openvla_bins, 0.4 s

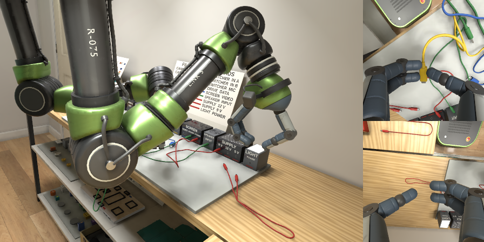R 158 54 541, -8 94 33, -81 -25 53, 20, tips 0 -19 130, 12 18 131, -12 18 131. L -81 85 855, -7 94 32, -13 -33 94, 8, tips 0 13 129, 12 -11 130, -12 -12 130. Base. Camera 447, 7 -94 -33

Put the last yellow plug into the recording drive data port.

128 128 128 128 128 128 41 128 128 128 128 128 128 128 128 128 117 110 175 133 80 111 9 128 129 128 128 129 128 128 128 128 128 128 128
